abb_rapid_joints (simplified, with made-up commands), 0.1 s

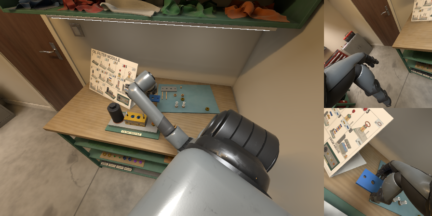R joints 9 12 5 111 -18 -97 48, 518 -410 122, 1 0 -100, 56 -83 1, 48, tips 16 15 123, 27 79 125, 6 80 124, -13 42 57. L joints 20 47 -7 128 39 -97 36, 542 273 254, 0 0 -100, -100 0 0, 96, tips 17 13 122, 29 -106 123, 6 -107 125, -18 -107 121. Torso joints 731. Base. Head -48 48. Camera 103 -58 624, 45 -50 -74, -74 -67 0
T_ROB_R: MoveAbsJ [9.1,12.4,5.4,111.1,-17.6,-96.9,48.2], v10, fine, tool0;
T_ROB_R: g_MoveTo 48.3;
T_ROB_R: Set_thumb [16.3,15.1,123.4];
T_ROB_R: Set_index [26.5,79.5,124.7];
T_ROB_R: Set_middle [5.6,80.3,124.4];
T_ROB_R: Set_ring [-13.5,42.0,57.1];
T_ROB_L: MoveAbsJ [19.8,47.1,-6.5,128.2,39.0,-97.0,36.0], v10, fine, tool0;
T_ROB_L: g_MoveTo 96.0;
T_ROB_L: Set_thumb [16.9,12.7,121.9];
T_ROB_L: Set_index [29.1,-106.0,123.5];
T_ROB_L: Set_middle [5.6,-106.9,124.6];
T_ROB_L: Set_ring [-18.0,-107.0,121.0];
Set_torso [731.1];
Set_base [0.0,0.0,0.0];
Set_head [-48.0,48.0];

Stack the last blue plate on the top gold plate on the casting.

T_ROB_R: MoveAbsJ [9.2,12.2,-2.4,115.1,-20.3,-104.4,54.2], v400, fine, tool0;
T_ROB_R: g_MoveTo 33.6;
T_ROB_R: Set_thumb [18.6,38.8,118.6];
T_ROB_R: Set_index [25.6,65.9,122.7];
T_ROB_R: Set_middle [5.6,68.6,121.2];
T_ROB_R: Set_ring [-13.3,41.7,57.4];
T_ROB_L: MoveAbsJ [19.7,47.1,-6.5,128.2,39.1,-97.0,35.9], v10, fine, tool0;
